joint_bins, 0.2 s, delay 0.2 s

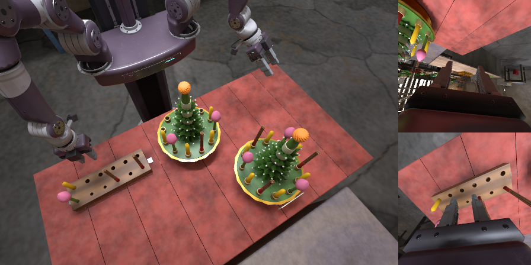R joints 34 27 21 117 4 14 -25, 327 -367 956, 2 0 -100, 23 97 1, 34. L joints 32 3 32 132 -1 -35 -1, 388 392 1070, 62 38 -68, -52 86 1, 56. Torso joints 788. Base. Camera 766 -149 1662, -40 23 -89, 50 86 0

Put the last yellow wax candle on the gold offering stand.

142 148 121 101 126 142 113 91 128 128 128 128 128 128 128 152 128 128 128 128
